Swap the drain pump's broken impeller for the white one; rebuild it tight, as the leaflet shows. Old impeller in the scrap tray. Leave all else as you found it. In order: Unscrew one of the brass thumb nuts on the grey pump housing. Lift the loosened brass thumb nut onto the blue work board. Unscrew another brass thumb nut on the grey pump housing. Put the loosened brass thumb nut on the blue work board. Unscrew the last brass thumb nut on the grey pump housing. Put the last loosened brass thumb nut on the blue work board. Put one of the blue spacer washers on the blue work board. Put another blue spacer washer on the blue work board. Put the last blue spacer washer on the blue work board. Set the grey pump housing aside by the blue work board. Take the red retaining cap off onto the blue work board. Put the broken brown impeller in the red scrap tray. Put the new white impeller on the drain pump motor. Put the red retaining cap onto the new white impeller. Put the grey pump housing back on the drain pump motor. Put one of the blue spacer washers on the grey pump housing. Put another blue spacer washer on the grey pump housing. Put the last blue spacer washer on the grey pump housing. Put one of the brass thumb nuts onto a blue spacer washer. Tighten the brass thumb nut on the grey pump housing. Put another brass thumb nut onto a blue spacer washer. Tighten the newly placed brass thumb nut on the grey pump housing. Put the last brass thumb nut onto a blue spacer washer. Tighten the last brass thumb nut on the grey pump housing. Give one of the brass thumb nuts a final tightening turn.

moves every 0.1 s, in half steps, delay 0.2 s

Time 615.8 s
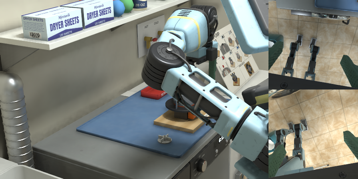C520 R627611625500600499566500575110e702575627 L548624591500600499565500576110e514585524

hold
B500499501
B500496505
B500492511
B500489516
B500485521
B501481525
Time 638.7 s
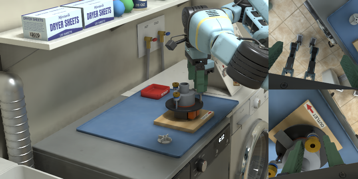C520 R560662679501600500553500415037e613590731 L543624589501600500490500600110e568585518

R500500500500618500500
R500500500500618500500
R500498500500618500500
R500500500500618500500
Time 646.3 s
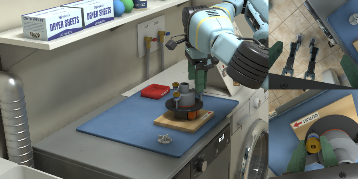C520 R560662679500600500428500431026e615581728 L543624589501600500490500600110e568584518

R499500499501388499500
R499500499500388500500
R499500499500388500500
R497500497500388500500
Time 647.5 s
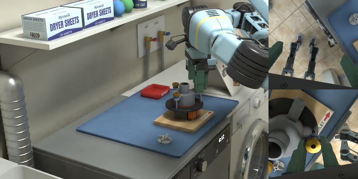C520 R560661679500600500596500527026e613599735 L543624589501600500490500600110e568584518

R500500497501386499500
R500500497501388499500
R500500497500388497500
R501500499500388497500
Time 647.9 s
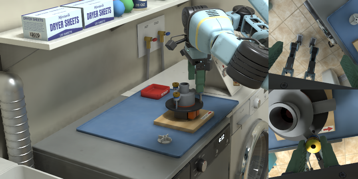C520 R560661679499600500552500585026e613602735 L543624589501600500490500600110e568584518

R501500499501388499500
R501498499500394500500
R500496500500434500500
R500496500500478500500
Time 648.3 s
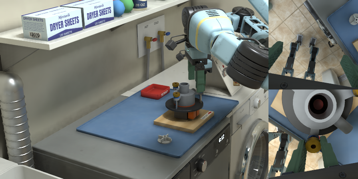C520 R560661679500600500461500592026e612603735 L543624589501600500490500600110e568584518

R500496500
hold
R500500500500500500500
R500500500
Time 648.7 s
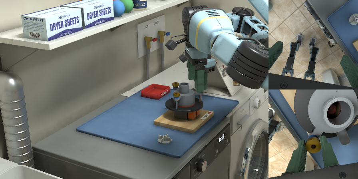C520 R560661679500600500436500577026e612604735 L543624589501600500490500600110e568584518

R500498500500502500500
R496488502500510500500
R489476506500524500500
R469462518500548500500
R447456530500568500500
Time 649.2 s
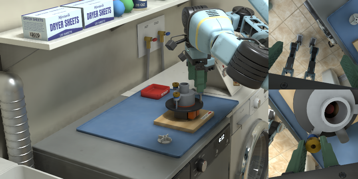C520 R560660679500600500438500579026e612603735 L543624589501600500490500600110e568585518

R426468543500578500500
R414486551500582500500
R408506554500586500500
R410524552500590503500
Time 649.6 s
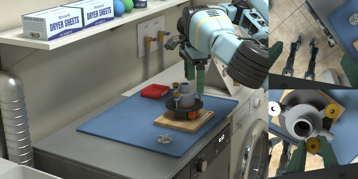C520 R547651687501600500488500599026e610594732 L543624589501600500490500600110e568584518

R412540550500592503500
R417552548501594501500
R421562546501594501500
R426570543500592503500
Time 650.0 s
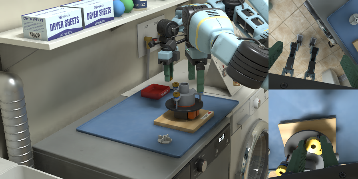C520 R530656697501600500546500589026e599586725 L543624589501600500490500600110e568584518

R433578539500590503500
R440586534499588501500
R450592530499584501500
R461594524501580501500
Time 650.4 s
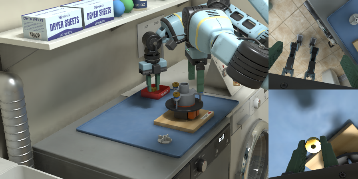C520 R514671706501600500592499538026e585588717 L543624589501600500490500600110e568584518

R476582514501572501500
R489564506500560500500
R497538503500536500500
R501520501
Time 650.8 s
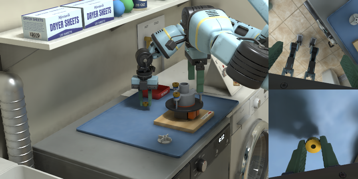C520 R505691711500600500597500474026e572597711 L543624589501600500490500600110e568584518

R503508500
hold
hold
hold
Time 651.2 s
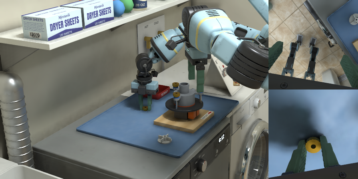C520 R505695712500600500593500464026e570600710 L543624589501600500490500600110e568584518

R500502500
hold
hold
R500504500500500500513
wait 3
R500492500
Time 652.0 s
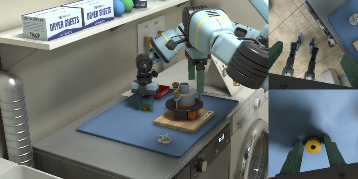C520 R505696712501600500593500464039e570600710 L543624589501600500490500600110e568585518

R500478500
R506466497500516500500
R518460492500546500500
R526456486500568500500
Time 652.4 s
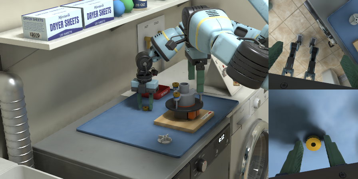C520 R505694712500600500593500464039e571599710 L543624589501600500490500600110e568585518

R531454485500580500500
R531452485500586500500
R531452485500588500500e531456502
R529452483499592499500e534462505
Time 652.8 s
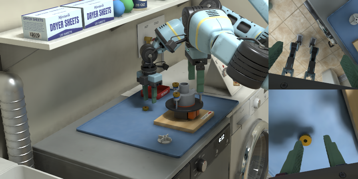C520 R510684709500600500568500427039e575589710 L543624589501600500490500600110e568585518

R531454485499596499500
R531452485500600500500
R532452483500602500500
R532452483499600499500e526446469
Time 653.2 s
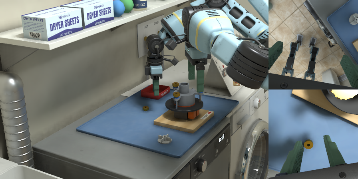C520 R516674706500600500505500400039e582578709 L543624589501600500490500600110e568585518

R531454485499600499500e532464489
R531456485501598499500e538476506
R531458485500596500500e543486518
R532458483499594499500e545494528
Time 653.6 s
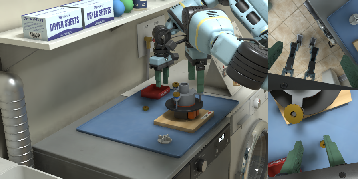C520 R523663702500600500435500424039e589567704 L543624589501600500490500600110e568585518

R536460482499594499500e546504535
R535464480500592500500e545510537
R535480483500590500500e538518536
R528496485499586499500e525508518
